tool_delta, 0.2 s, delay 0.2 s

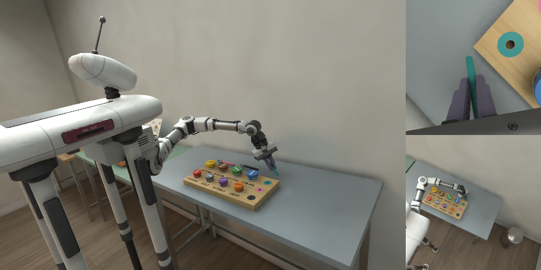R 260 563 1049, 32 94 -12, -93 29 -21, 10. Base. Camera 649, -5 31 95, 99 16 0

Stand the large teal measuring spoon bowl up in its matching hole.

R512513492500480529490 B500500500
